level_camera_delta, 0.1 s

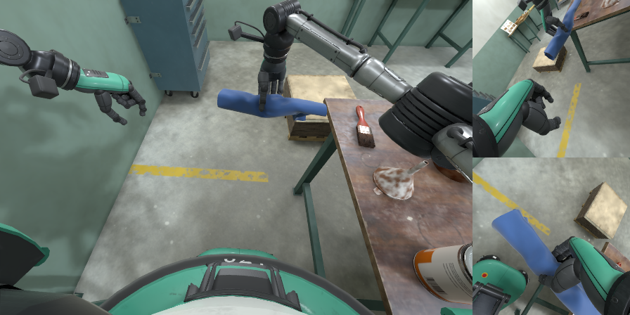R 80 372 437, -5 82 -57, 7 57 82, 25, tips 20 19 125, 20 62 127, 3 56 126, -12 54 122, -28 52 110. L -277 333 352, 0 100 -1, -76 0 -65, 20, tips 15 -22 124, 16 -72 125, 6 -43 74, -10 -41 66, -21 -39 60. Base. Head 4 52. Camera 526, 0 83 55, 100 1 0

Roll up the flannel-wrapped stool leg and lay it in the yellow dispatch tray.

R500500501500500500485t498535490i500478492m501489495r501496498l501499499 L500500501500500500499t500500500i500500500m500500500r500500500l501500499 B509500500
